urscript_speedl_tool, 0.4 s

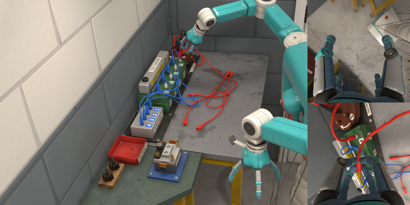R 86 875 1781, -46 84 28, -2 31 -95, 14, tips 0 -11 122, 12 0 122, 0 16 124, -15 0 123. L 235 897 889, 1 100 1, 4 -1 100, 126, tips 0 73 123, 73 0 123, 0 -73 123, -73 0 123. Base. Camera 1881, -5 55 83, 100 9 0

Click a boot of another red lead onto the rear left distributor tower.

speedl(in_tool([-0.068, -0.129, -0.043, 0.38, -0.20, -1.08]), a=5) # right
rq_move(255) # right
set_thumb([0.000, 0.000, 0.000]) # right
set_index([0.000, 0.000, 0.000]) # right
set_middle([0.000, 0.000, 0.000]) # right
set_ring([0.000, 0.000, 0.000]) # right
speedl(in_tool([0.000, 0.000, 0.000, 0.00, 0.00, 0.00]), a=5) # left
rq_move(0) # left
set_thumb([0.000, 0.000, 0.000]) # left
set_index([0.000, 0.000, 0.000]) # left
set_middle([0.000, 0.000, 0.000]) # left
set_ring([0.000, 0.000, 0.000]) # left
set_base([0.000, 0.000, 0.000])
